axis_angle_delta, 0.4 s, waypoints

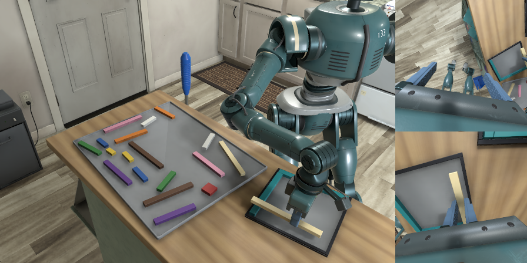R 542 -325 916, -5 -4 -100, 74 -68 -1, 16. L 497 79 1182, 0 0 -100, 0 -100 0, 110. Base. Camera 1068 -653 1602, -80 12 -59, 14 99 0

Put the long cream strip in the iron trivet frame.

right position: 1.3 1.1 -0.6; rotation: -0.30 -0.86 -0.41 0.1; gripper: 1.0
left position: 0.0 0.0 0.0
base: 0.0 0.0 0.0
